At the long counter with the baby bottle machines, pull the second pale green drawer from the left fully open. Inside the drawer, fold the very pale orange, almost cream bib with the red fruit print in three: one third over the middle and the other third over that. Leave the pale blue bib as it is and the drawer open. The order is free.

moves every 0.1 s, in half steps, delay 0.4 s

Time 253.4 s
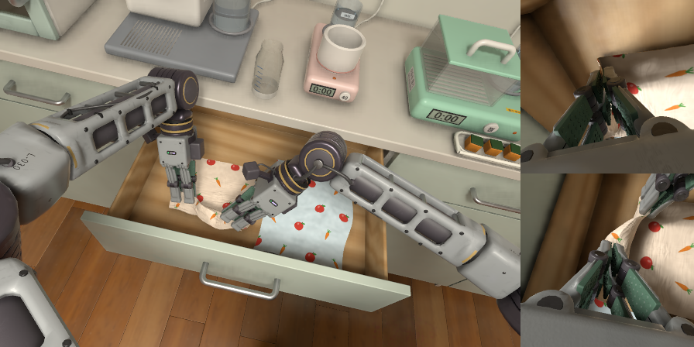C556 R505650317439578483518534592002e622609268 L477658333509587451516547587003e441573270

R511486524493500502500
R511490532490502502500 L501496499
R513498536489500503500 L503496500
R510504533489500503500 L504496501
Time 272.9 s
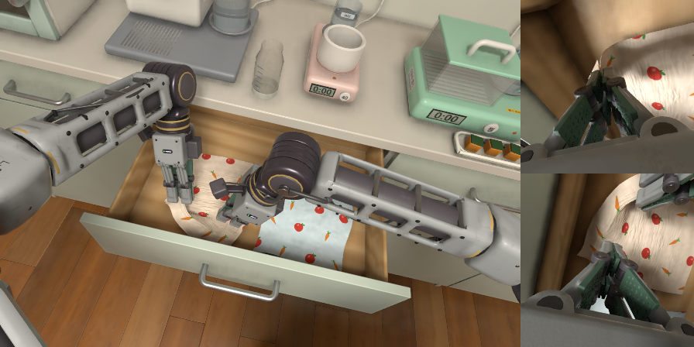C556 R503645314467594507519499598000e616593272 L476652329508587452517547587003e438572266

R496546502 L495498490511500497500e485498481
R496556504500500503500 L495498490513500498500e485496481
R494548503e485532489 L495500490514500499500
R499538501e487528491 L495502490515500498500
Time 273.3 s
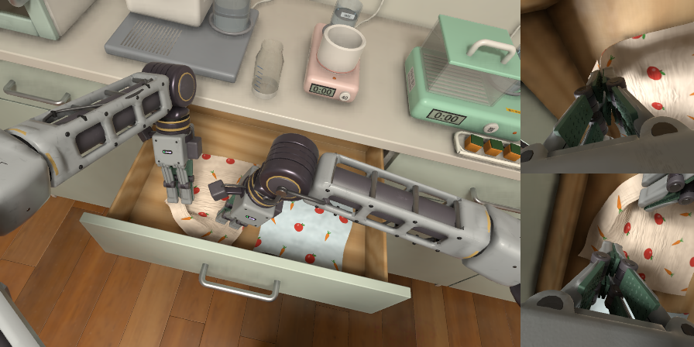C556 R502648315466594507519500598000e615594271 L476652329509588454517544588003e437572265

R500528497 L494504489517500496500
R503520497 L494504489517500496500
R507510501501496501500 L494504489517500496500
R512504505500494500500 L495506490517500496500
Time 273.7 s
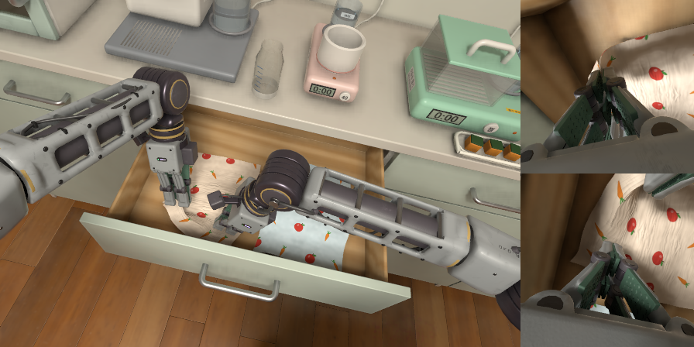C556 R501659316465593506519500598000e613600270 L474653327510592463518535592003e432572258

R518504510500492500500 L495508490517500496500
R522504515500490500500 L494508489515500498500
R525504514500490500500 L495508490514498496500
R523504513500490500500 L495506490514498496500
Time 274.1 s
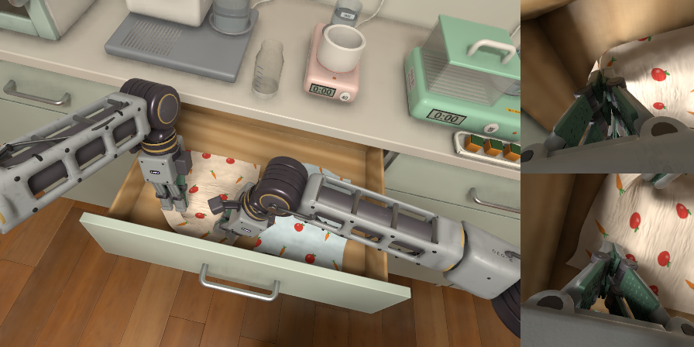C556 R502661316464593506517500599000e614601269 L473655325513596475519522596003e427575250

R519504512501492499500 L495506490511500499500
R516502509501494499500 L495504493508500500517
R512492505 L494500495507500498500
R509480502499500499520 L495494493506500500537
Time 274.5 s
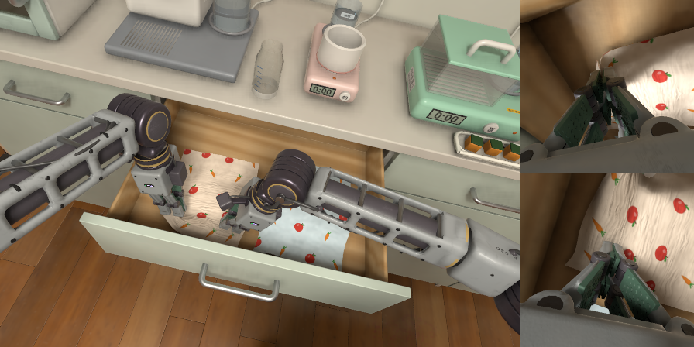C556 R506661319463593503508500600000e616602270 L472657323516598487518510598003e423577242

R500466494500504497500 L501488493506500500500
R495458490501508496540 L505484494506500500528
R492460488501512496500 L510480495506500500500
R491468486500512497530 L514478496507500498500
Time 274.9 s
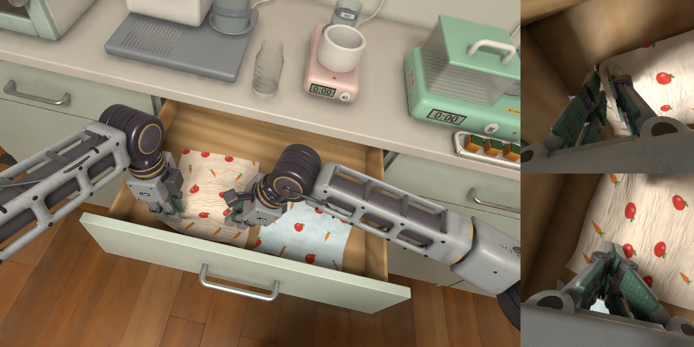C556 R507660321464593502507500600000e616601270 L471658323517598491518505598033e421579237

R491480486498512496500 L516482501506500500500
R492492490500510494500 L516486501
R495498493 L510490501
R498498496500502500500
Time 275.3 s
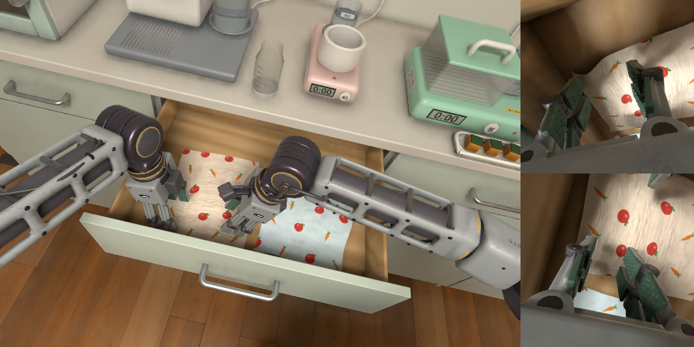C556 R505653318467594505514500599048e615596271 L472654322517598496518501598061e420580234

hold
hold
R501506496499500499500 L501500501500500500460
R498516493500500497500 L503506506500500500460
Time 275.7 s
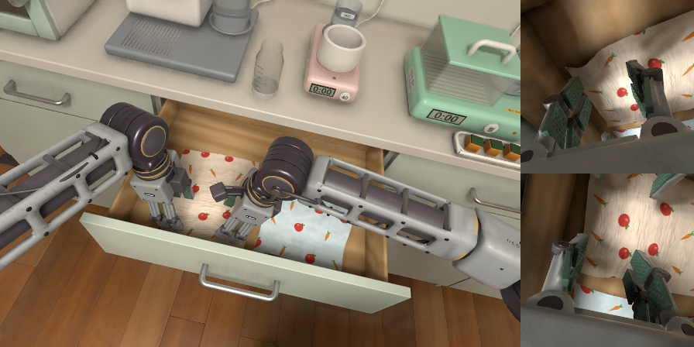C556 R504652317470595506519500598060e613595271 L474653322517599497518500598061e420579235

R495526493498500496500 L502512507500500500460
R495530493498500496500 L500518506500500500460
R498528493 L499522504
R500522494 L500524503
R504516498 L501522501
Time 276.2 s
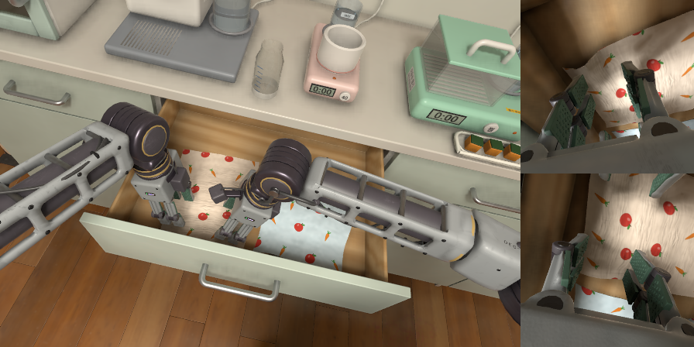C556 R503656316471596505519500598060e611596270 L474655324517598497518500598021e421579237

R503514497 L501520499
R501508499 L501516499
L500512500
L497506506500504500500
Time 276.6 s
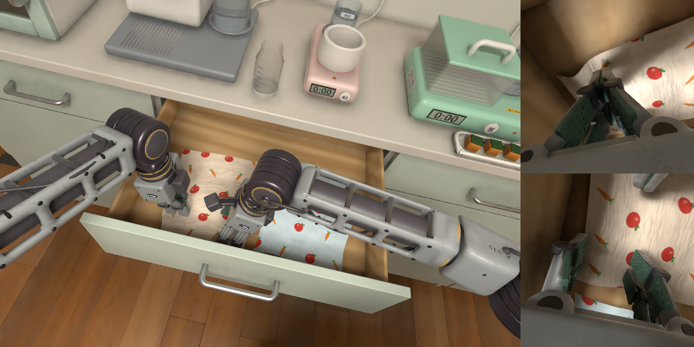C556 R503661316472596505519501598060e610599269 L474660325517598497519500598000e422579239

L495504512500508500500
L492504520500510500500
L491502522500512500500
R503508497500500500500 L492502517500510500500
